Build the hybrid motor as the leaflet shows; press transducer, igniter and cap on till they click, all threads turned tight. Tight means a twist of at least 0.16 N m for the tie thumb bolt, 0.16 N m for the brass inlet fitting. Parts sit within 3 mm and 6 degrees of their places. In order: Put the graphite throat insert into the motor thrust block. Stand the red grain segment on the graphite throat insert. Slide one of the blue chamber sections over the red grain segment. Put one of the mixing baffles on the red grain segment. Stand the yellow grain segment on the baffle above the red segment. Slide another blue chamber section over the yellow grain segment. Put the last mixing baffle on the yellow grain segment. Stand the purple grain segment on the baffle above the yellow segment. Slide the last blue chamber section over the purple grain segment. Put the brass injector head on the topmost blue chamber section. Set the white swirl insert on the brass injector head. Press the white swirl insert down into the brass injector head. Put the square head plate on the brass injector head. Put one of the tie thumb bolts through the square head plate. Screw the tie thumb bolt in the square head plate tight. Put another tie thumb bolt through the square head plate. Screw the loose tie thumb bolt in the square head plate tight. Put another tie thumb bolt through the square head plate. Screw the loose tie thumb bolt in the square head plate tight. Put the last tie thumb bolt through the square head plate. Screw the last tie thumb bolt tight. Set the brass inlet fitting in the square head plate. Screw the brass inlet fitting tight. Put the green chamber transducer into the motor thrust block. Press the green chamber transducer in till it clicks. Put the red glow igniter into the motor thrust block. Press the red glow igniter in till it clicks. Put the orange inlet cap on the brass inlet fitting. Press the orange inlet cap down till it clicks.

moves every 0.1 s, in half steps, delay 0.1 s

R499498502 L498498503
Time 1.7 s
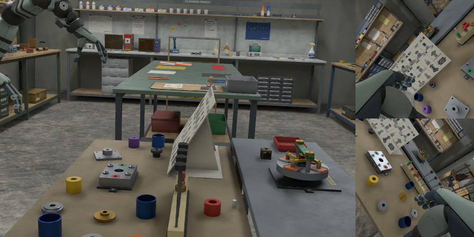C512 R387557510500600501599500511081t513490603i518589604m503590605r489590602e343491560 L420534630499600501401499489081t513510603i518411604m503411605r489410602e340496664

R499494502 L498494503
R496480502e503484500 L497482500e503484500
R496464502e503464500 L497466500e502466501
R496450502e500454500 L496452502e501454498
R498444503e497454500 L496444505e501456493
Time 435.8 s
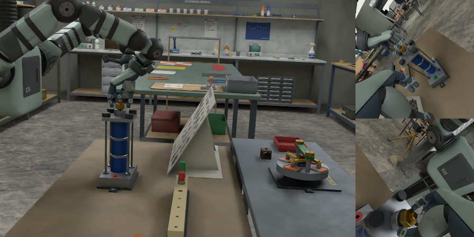C512 R454563580500600501401500489025t513514604i513565605m505536562r492534555e418491550 L451565635500600501480499598052t512493605i520429605m505429605r491466555e400504706

hold
hold
R497500498
hold
R496498499498504499500t500503500i500497500
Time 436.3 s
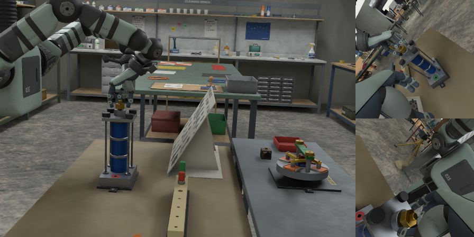C512 R454563579500600501401500485025t513514604i513565605m505536562r492534555e418491553 L451565634500600501480499598052t512493605i520429605m505429605r491466555e400504706

R497498500498510499500t500506500i500493500
R497498500500512500500t500509500i500493500
R497500498500510500500t500504500
R497500498501508498500t500503500i500495500
R497498498501508498500t500501500i500497500
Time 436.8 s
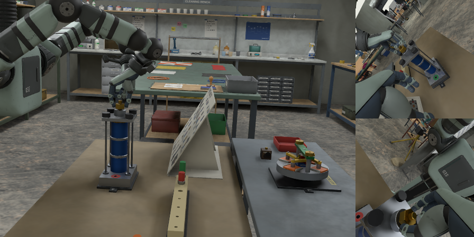C512 R454563580500600500400500492015t513520604i513558605m505536562r492534555e418491552 L451565634500600501480499598052t512493605i520429605m505429605r491466555e400504706

R497498498500530500500t501508498i501491497m500500498r500500498
R498500499500568500500t501516496i502485495m500500497
R500500497503594500500t502519494i502483494r500500497
R498498496503604500500t502520494i502483494m500500497
R497498498501606498500i503482494m500500497r500500498e485502391
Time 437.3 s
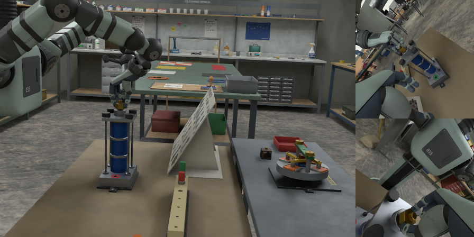C512 R454563580501600501410500544012t512521604i513555605m506536560r492534553e418490539 L451565634500600501480499598052t512493605i520429605m505429605r491466555e400504706

R497498498500606500500r500500498
R497498498500604500500m500500497r500500498
R497498498500604500500
R497498498501604498500t505519494m500500497r500500498
R496498499501606498500
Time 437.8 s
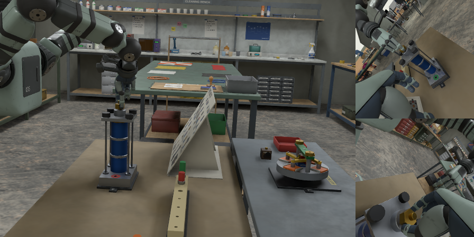C512 R454563579500600500476500597012t510522604i514555605m506537556r492534550e411491513 L451565634500600501480499598052t512493605i520429605m505429605r491466555e400503706

R496498499501606498500
R496500499500604500500t506518495m500501499r500501498
R494500501500606500500
R496500502500606500500e487456558
R496500502500606500500
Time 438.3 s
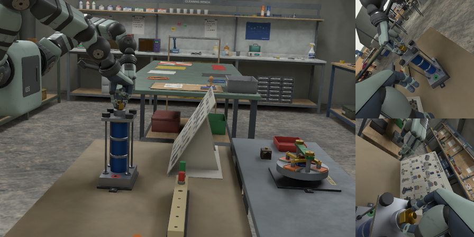C512 R454563579500600500567500575012t511522604i514556605m506537553r492535548e401485508 L451565634500600501480499598052t512493605i520429605m505429605r491466555e400503706

R496500502500604500500i501482494r500501499
R495500503498606499500
R496500502498606499500
R496500502498606499500
R497500500500606500500
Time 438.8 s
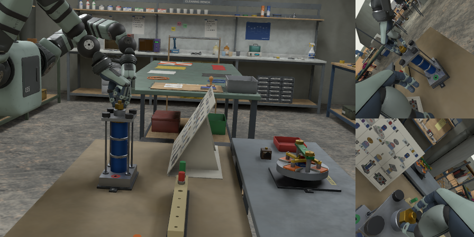C512 R454563579500600500598500479012t513522604i512556605m506537553r492536547e399474538 L451565634500600501480499598052t512493605i520429605m505429605r491466555e400504706

R499500502500608500500e517526610
R499500502500608500500
R496500502500584500500
R495500503500542500500
R496500502
